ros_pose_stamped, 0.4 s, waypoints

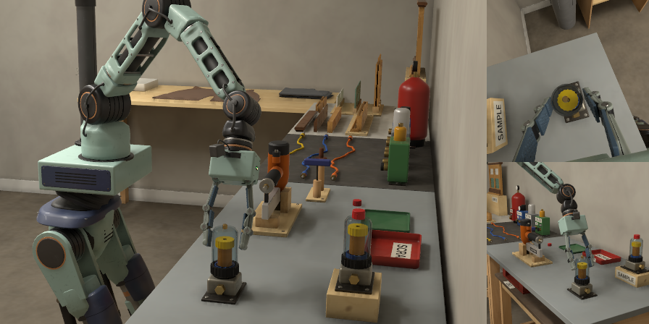R 486 -426 120, 0 -45 -89, -100 0 0, 64. Camera 877 -1858 636, -23 94 -23, 97 24 1
pose: {position: {x: 0.4860, y: -0.4261, z: 0.1204}, orientation: {x: 0.688, y: -0.688, z: 0.165, w: 0.165}}
gripper: {position: 0.0645}

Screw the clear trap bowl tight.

pose: {position: {x: 0.4848, y: -0.4280, z: 0.1211}, orientation: {x: 0.771, y: -0.615, z: 0.129, w: 0.103}}
gripper: {position: 0.0703}
